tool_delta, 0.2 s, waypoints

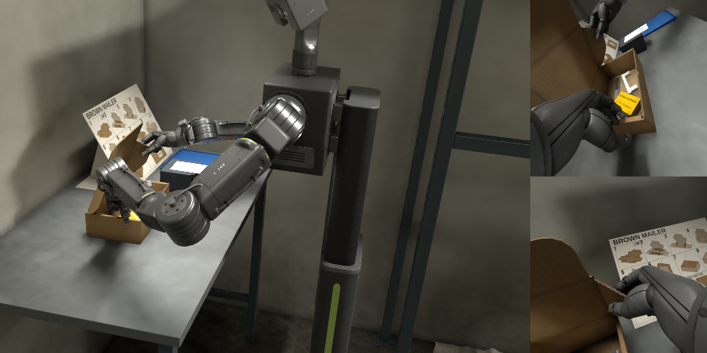R -333 661 1672, -65 55 -52, -69 -15 70, 9, tips 12 32 105, 20 54 107, 6 55 107, -8 34 55, -18 33 50. L -329 751 1405, 9 99 4, 27 1 -96, 24, tips 13 -20 104, 20 -58 105, 5 -54 104, -8 -34 56, -18 -33 50. Base. Camera 1699, 3 39 92, 100 -7 0

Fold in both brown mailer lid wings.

R509482515502500499509t500493500i499501498m499500498r500500500l500500500 L500500506499500500507t500500500i500501499m501485505r500500500l500500500 B500500500
